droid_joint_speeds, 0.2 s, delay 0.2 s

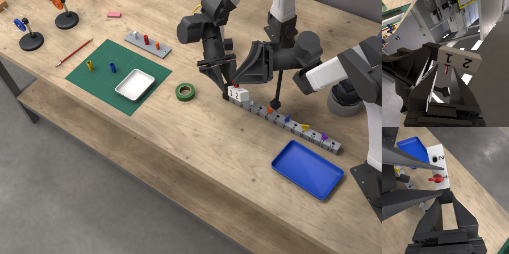R joints 13 -1 122 38 46 100, 336 -80 140, 8 73 -67, 97 11 23, 24. L joints 77 22 125 -76 157 -52, 318 -64 182, 98 -15 12, 6 82 57, 33. Camera 573 644 1070, -9 -56 -82, -95 29 -10

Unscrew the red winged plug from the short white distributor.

[0.04, 0.56, -1.00, 0.79, 0.10, -1.53, 0.81, -0.67, -1.02, -0.21, 2.37, -2.28, 0.71, 0.57]
